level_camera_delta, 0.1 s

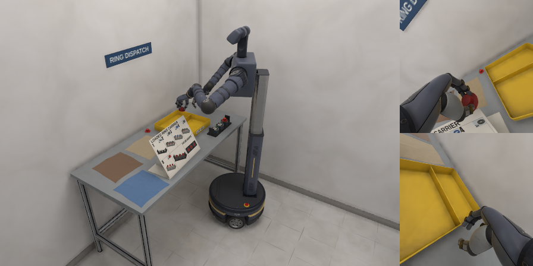R -22 1109 2329, 0 100 0, -100 0 2, 28, tips 15 25 124, 24 68 125, 7 68 125, -10 40 66, -22 39 59. L -136 921 1914, -11 99 5, 90 12 -41, 20, tips 16 -28 124, 24 -61 125, 6 -64 125, -10 -43 56, -22 -42 51. Base. Camera 1246, 0 51 86, 100 0 0

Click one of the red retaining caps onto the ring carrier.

R500500500500500500501t500500500i500500500m500500500r500500500l500500500 L531503535498511497485t500488497i499506499m500507497r500501500l500500500 B500500500
